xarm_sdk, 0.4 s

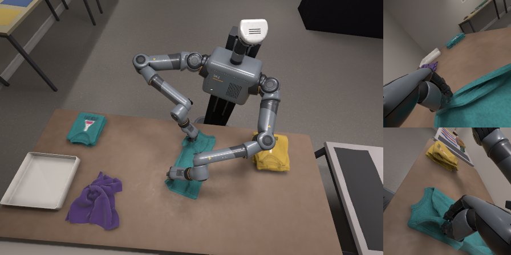R 388 -95 91, -1 -13 -99, 13 98 -13, 0, tips 17 43 121, 25 59 125, 6 57 124, -13 52 121. L 636 -86 54, 3 -17 -98, -28 94 -17, 0, tips 15 -48 120, 24 -54 124, 6 -55 124, -13 -50 121. Base. Camera 877 40 1085, -48 -13 -87, -39 92 7
right.set_servo_cartesian([387.6, -94.9, 90.6, -172.5, 0.3, 172.3])
right.set_gripper_position(0)
right.move_thumb(17.4, 42.6, 121.2)
right.move_index(24.5, 58.5, 124.6)
right.move_middle(5.6, 57.1, 124.4)
right.move_ring(-13.0, 52.0, 121.0)
left.set_servo_cartesian([636.3, -86.0, 54.0, -170.0, -1.0, -163.7])
left.set_gripper_position(0)
left.move_thumb(15.5, -48.3, 120.1)
left.move_index(24.1, -54.1, 123.7)
left.move_middle(5.6, -55.2, 124.1)
left.move_ring(-12.9, -50.3, 121.0)
base.move(0.0, 0.0, 0.0)

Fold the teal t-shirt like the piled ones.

right.set_servo_cartesian([386.1, -57.0, 79.5, -167.3, 0.2, 172.3])
right.move_thumb(19.8, 62.1, 111.6)
right.move_index(23.6, 42.1, 117.7)
right.move_middle(5.6, 50.2, 120.7)
right.move_ring(-13.1, 52.4, 121.0)
left.set_servo_cartesian([638.2, -67.4, 50.3, -165.2, -0.7, -163.5])
left.move_thumb(19.6, -64.6, 112.0)
left.move_index(23.2, -40.1, 117.5)
left.move_middle(5.6, -47.3, 120.2)
left.move_ring(-13.0, -51.1, 121.0)
